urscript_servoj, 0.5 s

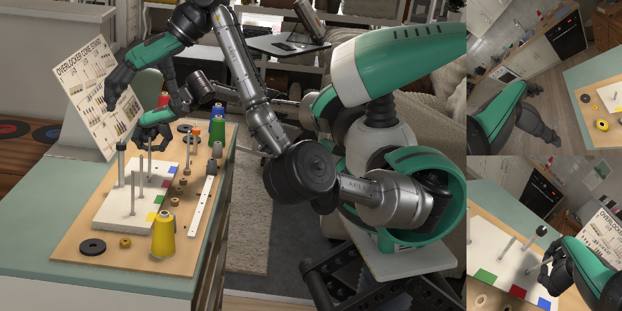R joints 76 57 -50 115 47 -93 59, 564 -249 976, 8 -2 -100, 96 -27 9, 0, tips 17 37 105, 20 55 107, 6 45 63, -10 43 55, -22 42 50. L joints 117 18 -46 68 55 -113 35, 582 122 1252, 0 0 -100, -100 0 0, 96, tips 15 12 123, 21 -106 124, 4 -106 125, -13 -107 122, -28 -104 102. Torso joints 185. Base. Camera 602 1126 1627, -17 -89 -43, -99 15 8
servoj([1.3241, 0.9966, -0.8641, 2.0120, 0.8136, -1.6242, 1.0374]) # right
rq_move(255) # right
set_thumb([0.017, 0.037, 0.105]) # right
set_index([0.020, 0.055, 0.107]) # right
set_middle([0.006, 0.045, 0.063]) # right
set_ring([-0.010, 0.043, 0.055]) # right
set_little([-0.022, 0.042, 0.050]) # right
servoj([2.0479, 0.3172, -0.8116, 1.1902, 0.9619, -1.9735, 0.6085]) # left
rq_move(0) # left
set_thumb([0.015, 0.012, 0.123]) # left
set_index([0.021, -0.106, 0.124]) # left
set_middle([0.004, -0.106, 0.125]) # left
set_ring([-0.013, -0.107, 0.122]) # left
set_little([-0.028, -0.104, 0.102]) # left
set_torso([0.185])
set_base([0.000, 0.000, 0.0000])

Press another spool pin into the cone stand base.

servoj([1.3361, 0.9915, -0.8573, 2.0102, 0.8266, -1.6460, 1.0287]) # right
set_thumb([0.020, 0.050, 0.099]) # right
set_index([0.021, 0.041, 0.100]) # right
set_ring([-0.010, 0.043, 0.056]) # right
servoj([2.0499, 0.3179, -0.8104, 1.1925, 0.9626, -1.9761, 0.6096]) # left
set_base([0.000, 0.000, 0.0001])
